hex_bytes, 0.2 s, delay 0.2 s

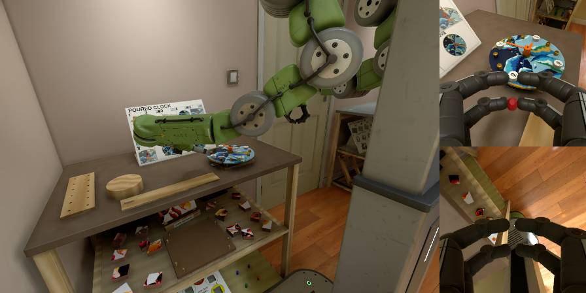R 385 260 1012, 0 100 0, 100 0 -6, 5, tips 18 -11 131, 18 10 131, -18 11 131, -18 -11 130. L -86 259 730, 51 48 72, 82 0 -58, 8, tips 19 12 131, 18 -12 130, -18 -13 131, -18 13 131. Base. Camera 1211, -2 34 94, 100 5 0

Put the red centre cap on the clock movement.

800800800800800800F5280080080080080080080080080080080080090985C9F56F3807877EF0800800800800800800800800800800800800800800800
